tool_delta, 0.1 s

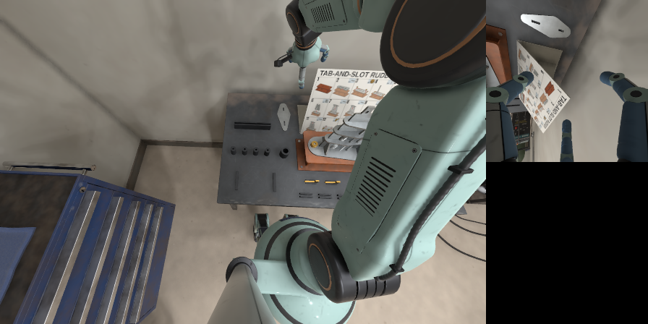R 234 436 555, 34 87 36, 17 -44 88, 114, tips 0 -65 147, 56 32 147, -57 32 146. Base. Camera 1501, 0 93 37, 100 0 0

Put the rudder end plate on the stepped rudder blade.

R516551525500500500501t500500500i500500500m499501500 B500500500
